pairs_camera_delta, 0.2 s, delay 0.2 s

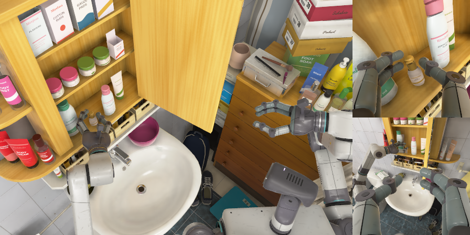R 246 1 948, -92 -7 38, 29 -77 56, 30, tips 0 -24 145, 12 23 147, -12 23 147. L -293 -7 1123, -28 -74 62, 88 5 46, 25, tips 0 22 145, 12 -21 147, -12 -21 147. Camera 2213, 4 -58 -82

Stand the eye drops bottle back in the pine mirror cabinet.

R: position x=+0 y=+1 z=+1 rotation rx=+0.0 ry=+0.0 rz=+0.0 grip=+1 thumb thumb_x=+0 thumb_y=+0 thumb_z=+0 index index_x=+0 index_y=+0 index_z=+0 middle middle_x=+0 middle_y=+0 middle_z=+0 | L: position x=-1 y=+0 z=+2 rotation rx=+0.0 ry=+0.3 rz=-0.3 grip=+1 thumb thumb_x=+0 thumb_y=+0 thumb_z=+0 index index_x=+0 index_y=+0 index_z=+0 middle middle_x=+0 middle_y=+0 middle_z=+0
